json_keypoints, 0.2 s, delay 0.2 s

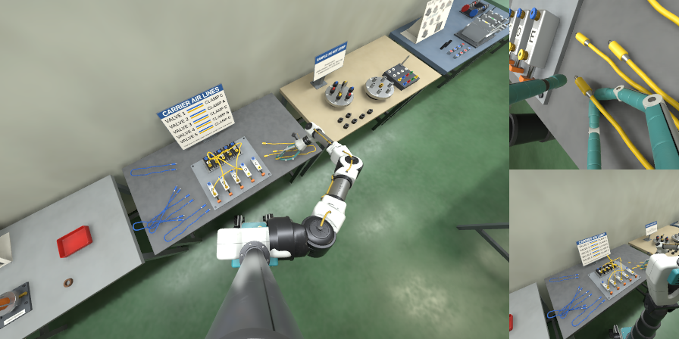R 548 -213 18, -23 71 -67, 20 -64 -74, 28, tips 0 -47 200, 6 3 200, -6 4 200. Base. Head -2 69. Camera 33 -12 1142, 36 -1 -93, -4 -100 0
{"arm": {"points": [575.6, -297.9, 98.6, 543.4, -197.7, 36.1, 553.2, -228.4, 0.4], "thumb": [0.0, -47.1, 199.5], "index": [6.1, 3.5, 199.7], "middle": [-6.1, 3.7, 200.0]}, "base": [0.0, 0.0, 0.000], "head": [-0.037, 1.200]}

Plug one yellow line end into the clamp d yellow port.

{"arm": {"points": [576.1, -302.8, 93.3, 543.1, -199.1, 37.4, 552.1, -227.0, 0.3], "index": [6.1, 3.3, 199.4], "middle": [-5.8, 3.5, 199.5]}, "base": [0.1, 0.0, 0.000]}
